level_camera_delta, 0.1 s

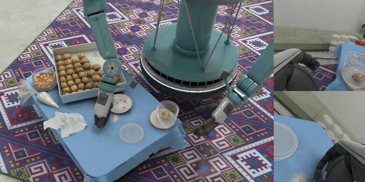R -110 845 644, -4 100 -1, -39 -2 -92, 0, tips 18 38 106, 19 53 108, 6 44 69. L 235 813 642, -73 66 18, 24 0 97, 92, tips 15 7 124, 21 -100 125, 4 -100 125. Camera 851, 1 72 70, 100 -2 0

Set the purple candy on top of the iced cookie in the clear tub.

R500495499500500500500t500502499i500498499m500500500 L500500500500500500499t500500500i500500500m500500500
